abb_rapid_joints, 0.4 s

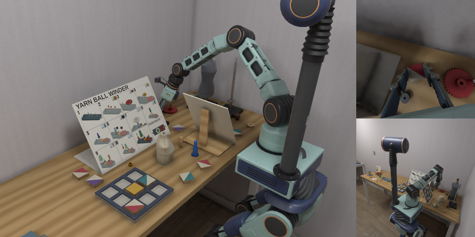R joints 26 54 28 84 -8 28 -41, 697 -13 31, 35 25 -90, 57 -82 0, 47. Torso joints 304. Base. Camera -394 1052 832, 58 -66 -48, -74 -67 3
MoveAbsJ [26.2,54.0,28.0,83.5,-8.3,28.2,-40.7], vmax, fine, tool0;
g_MoveTo 47.0;
Set_torso [304.4];
Set_base [0.0,0.0,0.0];

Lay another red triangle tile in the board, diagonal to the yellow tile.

MoveAbsJ [26.7,52.6,28.7,83.4,-8.1,29.9,-41.1], vmax, fine, tool0;
g_MoveTo 36.9;
Set_base [0.0,-0.2,0.0];
